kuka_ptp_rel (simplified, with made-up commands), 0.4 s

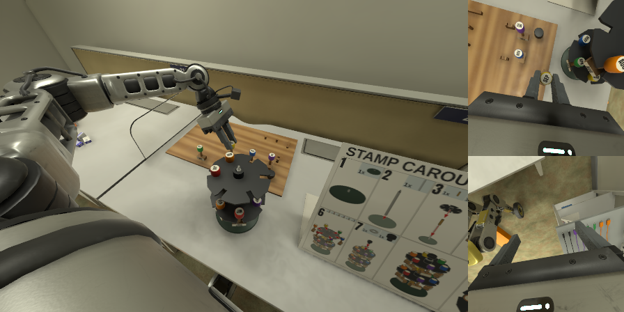R joints 105 33 65 109 73 101 34, 57 -572 282, 0 0 -100, 0 -100 0, 110. L joints 83 69 -85 103 -70 71 -55, 436 254 157, 6 -47 -88, -99 -11 -1, 22. Torso joints 356. Base. Head 31 45. Camera 110 43 482, 61 37 -70, 52 -85 0

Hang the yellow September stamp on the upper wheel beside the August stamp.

R: PTP_REL {A1 0.02, A2 -0.01, A3 -0.05, A4 0.01, A5 -0.03, A6 0.03, A7 -0.01}
L: PTP_REL {A1 3.60, A2 -11.80, A3 3.05, A4 -0.80, A5 2.49, A6 7.33, A7 -0.49}
L: GRIP(0.4)
